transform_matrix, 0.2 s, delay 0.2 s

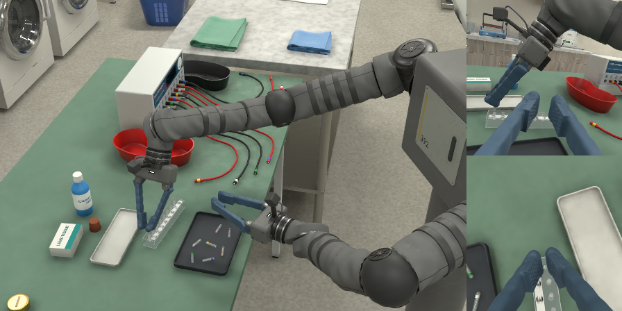R 763 -168 64, 30 40 -87, 80 -60 0, 5. L 584 -123 139, 67 -75 0, -75 -67 0, 13. Camera 819 1003 1130, -19 -78 -60, -97 24 -2
right matrix: 0.516 0.802 0.300 0.763 0.697 -0.597 0.398 -0.168 0.498 0.003 -0.867 0.064; gripper: 0.005
left matrix: 0.000 -0.746 0.666 0.584 0.003 -0.666 -0.746 -0.123 1.000 0.002 0.002 0.139; gripper: 0.013

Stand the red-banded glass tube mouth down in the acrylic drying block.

right matrix: 0.516 0.802 0.300 0.763 0.697 -0.597 0.397 -0.168 0.498 0.004 -0.867 0.059; gripper: 0.006
left matrix: 0.001 -0.746 0.666 0.584 0.005 -0.666 -0.746 -0.123 1.000 0.005 0.003 0.139
